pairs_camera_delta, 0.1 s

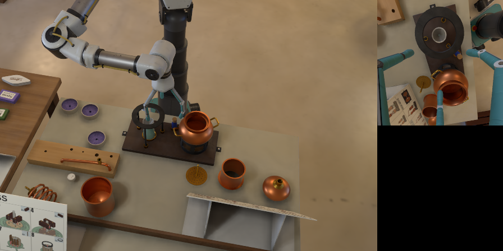R -99 -60 1486, -4 61 79, 79 -46 39, 131, tips 0 -72 200, 62 36 200, -62 36 200. Base. Camera 1365, 6 -61 -79

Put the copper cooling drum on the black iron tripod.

position x=+0 y=+0 z=+0 rotation rx=+0.0 ry=-0.1 rz=+0.1 grip=+1 thumb thumb_x=+0 thumb_y=+0 thumb_z=+0 index index_x=+0 index_y=+0 index_z=+0 middle middle_x=+0 middle_y=+0 middle_z=+0 | base forward=-11 left=-47 turn_left=+2.5
